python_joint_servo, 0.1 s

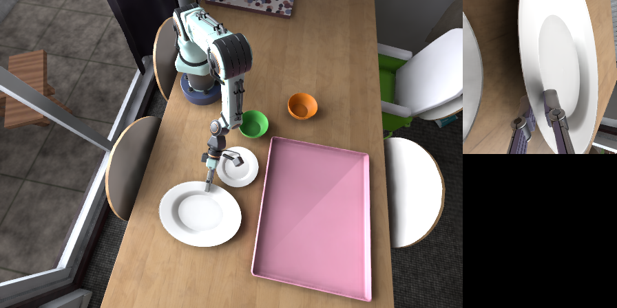R joints 53 60 0 127 44 -42 -30, 121 -397 790, -5 -80 -60, -4 -60 80, 9. Camera 217 -499 1466, -6 32 -95, 98 20 0
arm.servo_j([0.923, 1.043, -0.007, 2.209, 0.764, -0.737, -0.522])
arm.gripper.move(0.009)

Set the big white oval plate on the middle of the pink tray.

arm.servo_j([0.926, 0.937, -0.002, 2.251, 0.723, -0.684, -0.586])
arm.gripper.move(0.000)
